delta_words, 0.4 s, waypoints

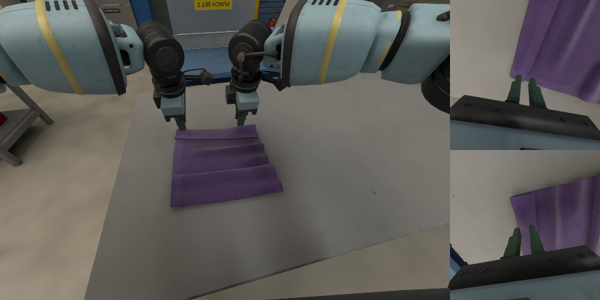R 45 303 400, -2 98 19, 15 20 -97, 18. L -127 301 377, -4 98 20, 13 21 -97, 16. Base. Head -3 48. Camera 379, 0 74 67, 100 0 0

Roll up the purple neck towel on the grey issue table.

R right 1 down 2 away 4 tipnear 1 tipright 1 open 17 L down 1 away 5 tipnear 1 open 16 B500500500
